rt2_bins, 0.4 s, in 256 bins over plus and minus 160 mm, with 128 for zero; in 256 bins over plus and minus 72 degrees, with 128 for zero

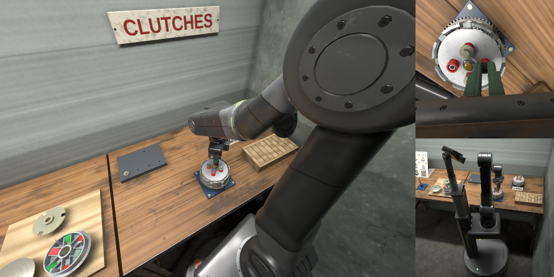R 160 341 967, 0 1 -100, 79 61 0, 9. Base. Head 50 45. Camera -118 65 1476, 46 54 -71, 77 -64 0

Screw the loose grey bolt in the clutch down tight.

0 128 128 128 127 128 40 255 128 128 128 128 128
